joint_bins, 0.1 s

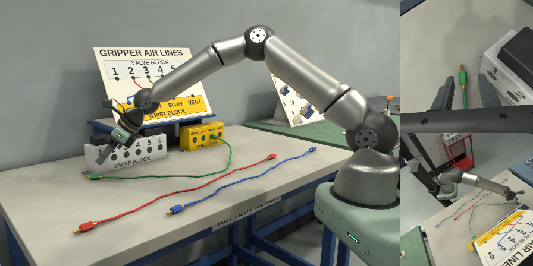R joints 48 49 34 82 -31 18 1, 722 -286 946, 63 -8 -77, -12 -99 0, 36. Torso joints 510. Base. Camera 594 714 1262, -17 -96 -24, -99 17 0

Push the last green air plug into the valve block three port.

127 131 128 126 127 127 126 84 128 128 128 128
